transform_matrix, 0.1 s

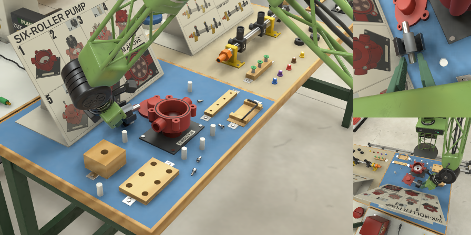R 904 137 28, 21 -54 -81, -93 15 -35, 26. Camera 179 902 795, 46 -66 -59, -82 -58 1
matrix: -0.313 -0.926 0.212 0.904 -0.824 0.154 -0.545 0.137 0.472 -0.345 -0.811 0.028; gripper: 0.026

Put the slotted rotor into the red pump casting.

matrix: -0.314 -0.925 0.214 0.904 -0.826 0.155 -0.543 0.137 0.469 -0.347 -0.812 0.022
